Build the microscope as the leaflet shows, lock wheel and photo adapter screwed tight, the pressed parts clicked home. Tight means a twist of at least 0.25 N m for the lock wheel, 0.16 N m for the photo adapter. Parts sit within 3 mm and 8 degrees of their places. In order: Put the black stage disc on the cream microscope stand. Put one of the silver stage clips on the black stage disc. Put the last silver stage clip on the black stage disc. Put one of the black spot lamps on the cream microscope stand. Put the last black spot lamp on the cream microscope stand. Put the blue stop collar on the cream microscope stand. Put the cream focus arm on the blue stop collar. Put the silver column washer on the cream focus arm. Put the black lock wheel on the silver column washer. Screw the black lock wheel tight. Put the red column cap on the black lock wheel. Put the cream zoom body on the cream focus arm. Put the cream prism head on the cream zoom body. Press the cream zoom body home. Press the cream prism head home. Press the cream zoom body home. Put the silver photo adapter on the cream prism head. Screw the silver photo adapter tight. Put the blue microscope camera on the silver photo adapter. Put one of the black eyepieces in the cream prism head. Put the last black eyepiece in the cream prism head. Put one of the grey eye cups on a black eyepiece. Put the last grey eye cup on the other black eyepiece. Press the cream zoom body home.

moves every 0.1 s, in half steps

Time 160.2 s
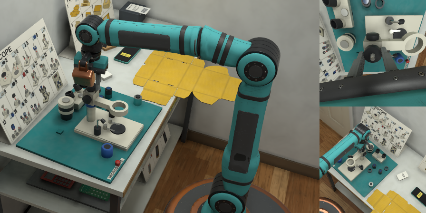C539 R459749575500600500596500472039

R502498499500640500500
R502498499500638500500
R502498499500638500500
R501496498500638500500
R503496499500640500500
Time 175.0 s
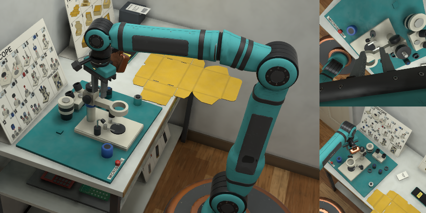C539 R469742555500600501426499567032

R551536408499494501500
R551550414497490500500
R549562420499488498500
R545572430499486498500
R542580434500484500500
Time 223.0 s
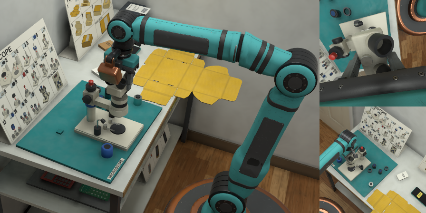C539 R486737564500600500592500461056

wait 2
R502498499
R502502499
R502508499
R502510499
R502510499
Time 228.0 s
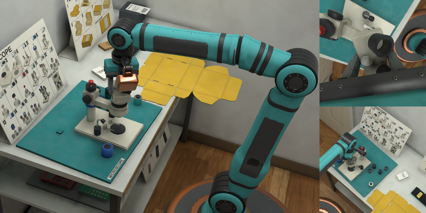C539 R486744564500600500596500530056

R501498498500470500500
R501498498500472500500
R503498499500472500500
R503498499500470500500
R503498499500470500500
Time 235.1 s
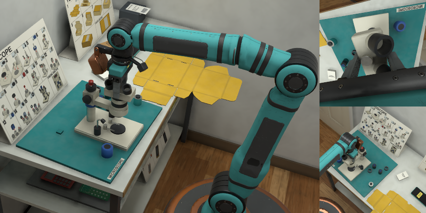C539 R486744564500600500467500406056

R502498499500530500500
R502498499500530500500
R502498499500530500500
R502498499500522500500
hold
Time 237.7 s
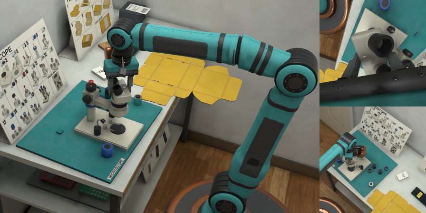C539 R486744564500600500405500469056

R503498499500530500500
R502498499500532500500
R502498499500530500500
R502498500500530500500
R502498500500530500500
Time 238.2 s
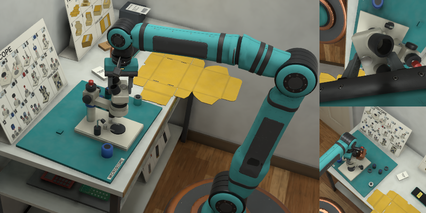C539 R486744564500600500401500490056

R502498500500532500500
R502498500500532500500
R502498500500532500500
R502498500500530500500
R502498500500530500500
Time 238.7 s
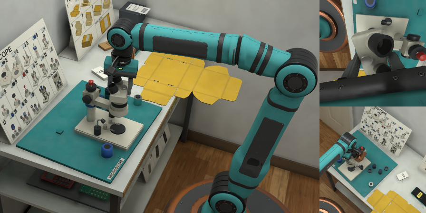C539 R486744564500600500401500512056

R502498500500530500500
R502498500500530500500
R502498500500532500500
R502498500500532500500
R502498499500532500500
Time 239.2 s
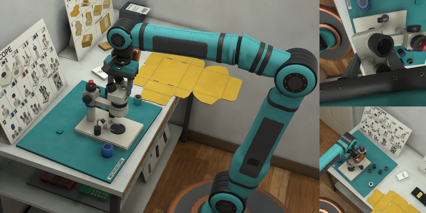C539 R485744564500600500406500533056

R502498499500530500500
R502498499500530500500
R502498499500530500500
R502498499500530500500
R502498499500530500500
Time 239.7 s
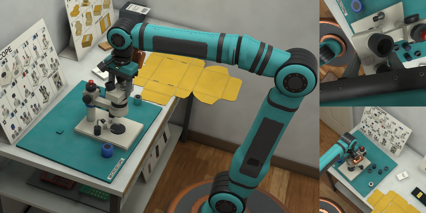C539 R485744564500600500415500552056

hold
R502498499500512500500
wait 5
R503500500
R503504500
R503508500
hold
R503510500
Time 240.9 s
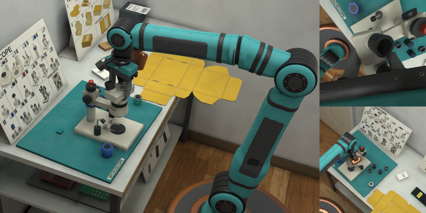C539 R485744564500600500420500560056

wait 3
R503510500500504500500
R503510500500514500500
R503510500500524500500
R502510499500530500500
R502510499500530500500
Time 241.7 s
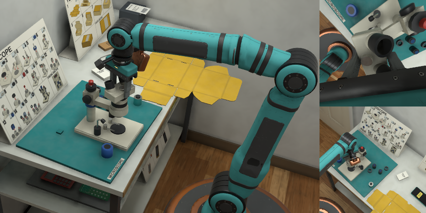C539 R486744564500600500428500569056

R501510499500532500500
R501510499500532500500
R501510499500532500500
R503510500500530500500
R503510500500530500500
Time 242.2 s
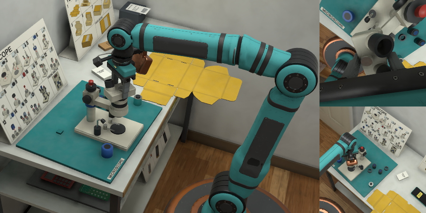C539 R486744564500600500443500582056

R502508501500532500500
R502508501500532500500
R502508501500532500500
R503496499500500500500
hold
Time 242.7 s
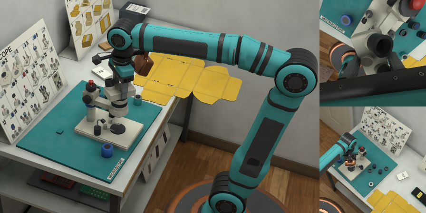C539 R486744564500600500454500589056

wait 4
R503494499
R503492499500500500500
R503490499
R501488498
R501486498
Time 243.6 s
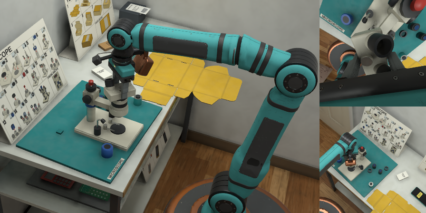C539 R486744564500600500451500587056

R501484498
R503484499
R503486499
R503486499
R503486499
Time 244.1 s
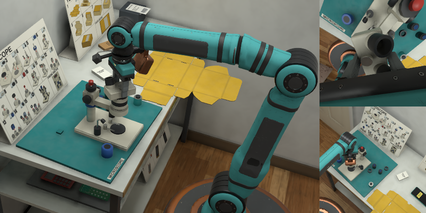C539 R486742564500600500451500587056

R503486499
hold
R501488498
hold
hold
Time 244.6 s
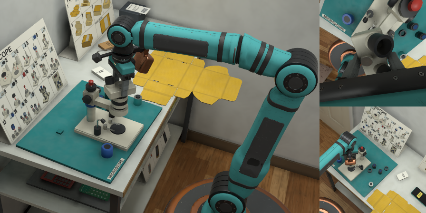C539 R486741564500600500451500587056

hold
R503492499499488502500
R503492499499476502500
R503492499500456500500
R503492499500440500500
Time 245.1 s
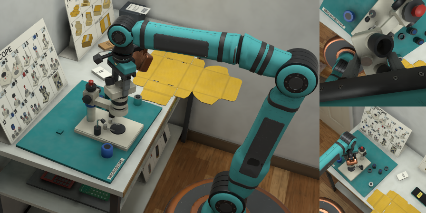C539 R486741564500600500439500579056

R501492498500426500500
R503492500500416500500
R501492499500410500500
R502492499500408500500
R502494499500408500500
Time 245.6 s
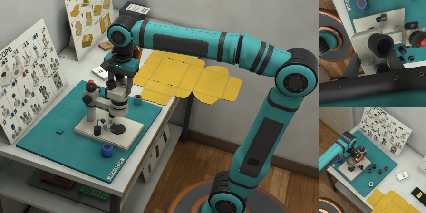C539 R486741564500600500405500530056

R502494499500408500500
R502494500498408500500
R502492500498408500500
R502492500500408500500
R502492498500408500500
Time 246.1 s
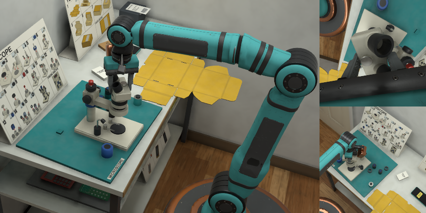C539 R486741564500600500406500466056

R502492499500408500500
R503492499499406502500
R503492499500406500500
R503492500500408500500
R501492499500408500500
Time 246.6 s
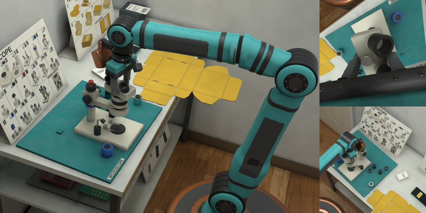C539 R486741564500600500447500415056

R502492499499408498500
R502492499500408500500
R504492499500408500500
R504492499498408500500
R504492500498406500500
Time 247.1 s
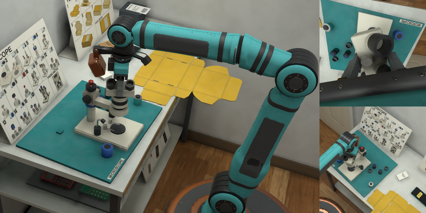C539 R486741564499600500510500400056

R502494500500406498500
R502494498500406498500
R502494499501408498500
R503492499500410500500
R503492499498414499500
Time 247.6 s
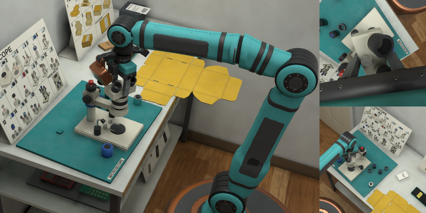C539 R486741564500600500568500427056

R503492500498422499500
R503492500499434499500
R503492500500450500500
R503492501500470500500
hold
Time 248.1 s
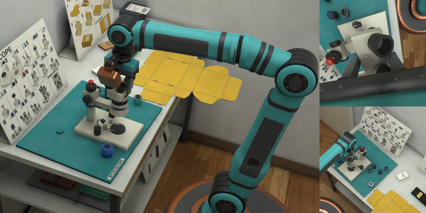C539 R486741564500600500591500459056

hold
hold
hold
R502494499502498499500
R502498499
R502500499
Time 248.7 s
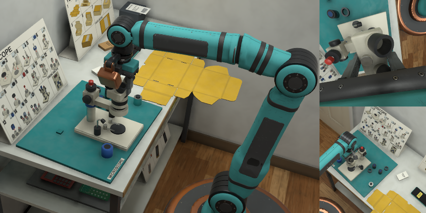C539 R486742564500600500592500460056

R502502499
R502500499
R502500499
R502500499
R502500499
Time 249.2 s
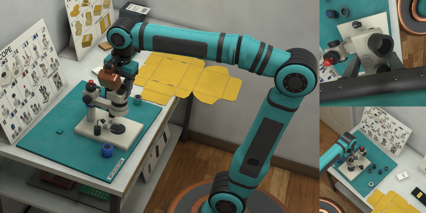C539 R486743564500600500592500460056

R502500499
R502500499
hold
R502500499
R502502499
R502504499
R502506499
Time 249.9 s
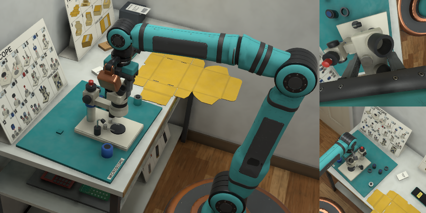C539 R486744564500600500592500460056

R502508499
R502510499
R502512499
R502514499
hold
R502492499
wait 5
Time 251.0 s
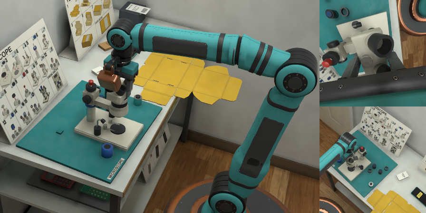C539 R486744564500600500592500460056

R502494499
R502500499
R502504499
R502508499
R502510499
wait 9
R502512499
hold
hold
R502508499
R502504499
R502500499
R502496499
hold
hold
hold
R501494497
hold
hold
hold
R502492499
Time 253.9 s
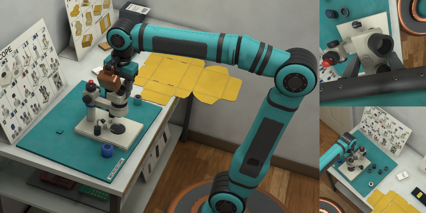C539 R486744564501600500592500460056

R502490499
R502488499
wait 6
R502494499
R502496499
R502498499
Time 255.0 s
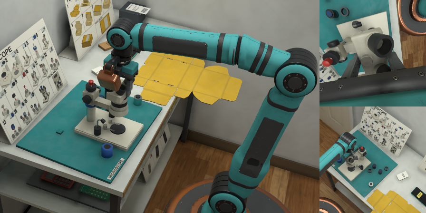C539 R486744564500600500592500460056

R502500499
R502502499
R502504499
R502506499
R502506499
R502508499
R502512499
R502514499
R502516499
R502492499
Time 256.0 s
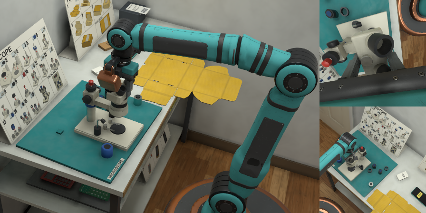C539 R486744564500600500592500460056

hold
hold
hold
hold
hold
hold
hold
R502494499
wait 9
R503494501
hold
hold
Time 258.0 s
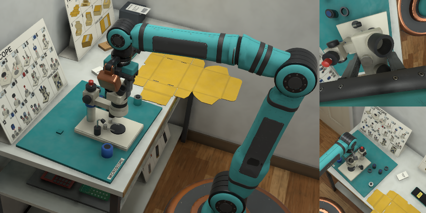C539 R486744564500600500592500460056

R503494501500500500500
hold
hold
hold
R502498499
R502502499
R502508499
R503510501
R503512501
hold
R503514501
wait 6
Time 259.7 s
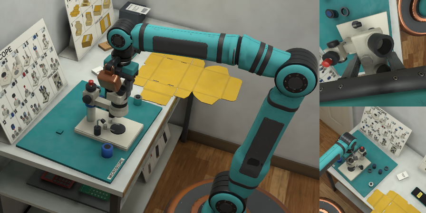C539 R486744564500600500592500460056

hold
R503512501
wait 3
R503508501
R503502501
R503498501
R503490501
R503480501
R502468499
R502458499
R502454499
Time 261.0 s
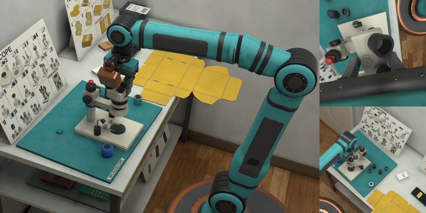C539 R486740564501600500592500460056

R502454499
R502456499
R502458499
R502458499
R502462499
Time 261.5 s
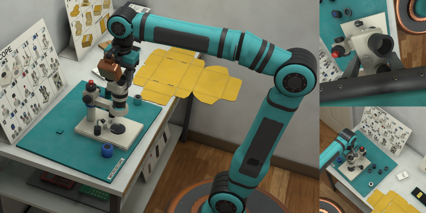C539 R486733564501600500592500460056

R502468499
hold
hold
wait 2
R503494501
R503498501
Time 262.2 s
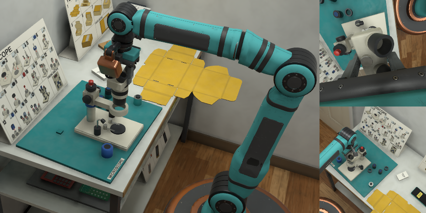C539 R486730564500600500592500460056

R503502501
R504506498
R504508498
R502506499
R502506499
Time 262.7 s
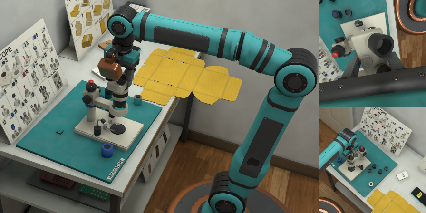C539 R486733564500600500592500460056

R500506500
R502508499
R502508499
R502508499
R502506499
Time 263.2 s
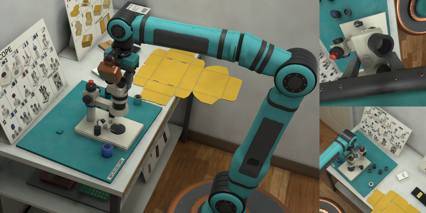C539 R486736564500600500592500460056

R502506499
R502506499
R502508499
R502508499
R502508499
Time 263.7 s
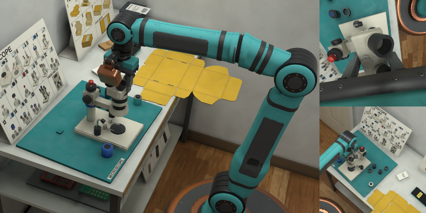C539 R486739564500600500592500460056

R504506498
R504506498
R504506498
R502506499
R502504499
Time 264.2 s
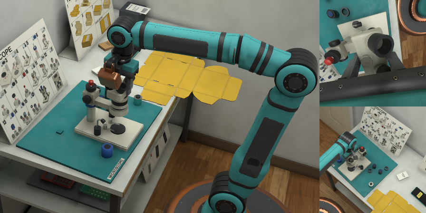C539 R486742564500600500592500460056

R502504499
R502502499
R502502499
R502502499
R502502499
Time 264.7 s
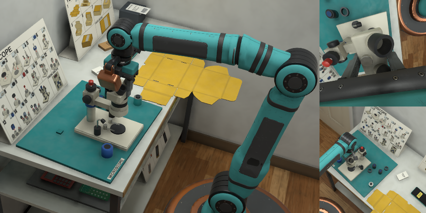C539 R486744564500600500592500460056

R502504499
R502506499
R502508499
R502510499
R502514499
R502516499
R502520499
R502492499
hold
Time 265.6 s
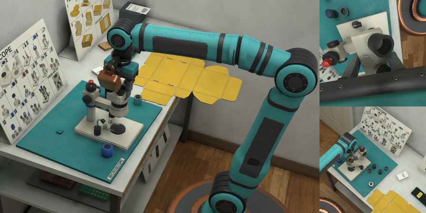C539 R486744564500600500592500460056

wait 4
R502496499
R502502499
R502506499
R502508499
R502510499
hold
R502512499
hold
hold
hold
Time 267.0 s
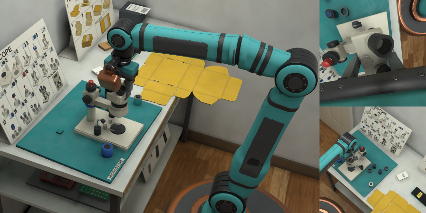C539 R486744564500600500592500460056

R502510499
R502510499500498500500
R502512499500496500500
R502512499500494500500
R502512499500492500500
R502510499500490500500
hold
R502512499500492500500
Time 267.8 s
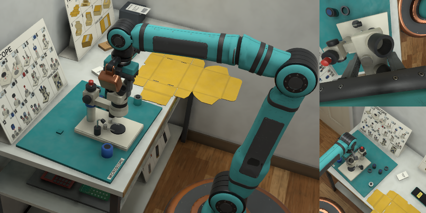C539 R486744564500600500593500463056

hold
hold
hold
R502510499500494500500
hold
hold
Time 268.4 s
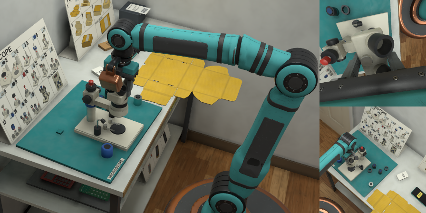C539 R486744564500600500594500466056

R502510499500496500500
hold
R502512499500496500500
R502510499500494500500
hold
R503510501500494500500
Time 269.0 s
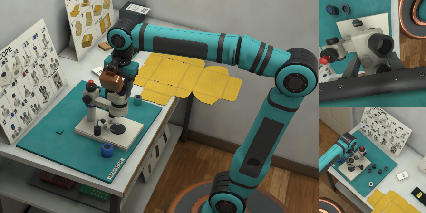C539 R486744564500600500595500467056

R503510501500492500500
R503510501500492500500
R502510499500492500500
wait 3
R502510499500500500500
R501510502500502500500
R501510502500504500500
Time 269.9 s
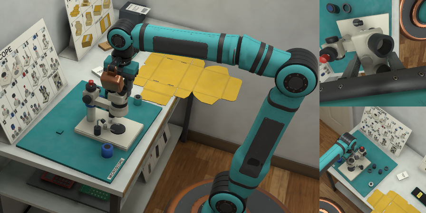C539 R486744564500600500596500470056

R501510502500506500500
R503510501500510500500
R502510499500510500500
R502510499499510498500
R502510499500510500500
